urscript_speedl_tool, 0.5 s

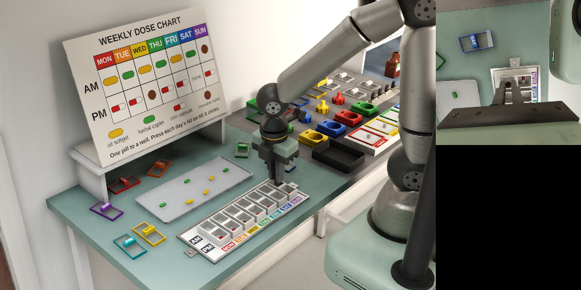R 141 718 1062, 9 99 9, 70 0 -71, 12. Base. Camera 1616, 0 51 86, 100 1 0

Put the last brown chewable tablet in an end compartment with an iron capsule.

speedl(in_tool([-0.001, -0.001, 0.010, 0.00, 0.00, 0.00]), a=5)
rq_move(229)
set_base([0.000, 0.000, 0.000])
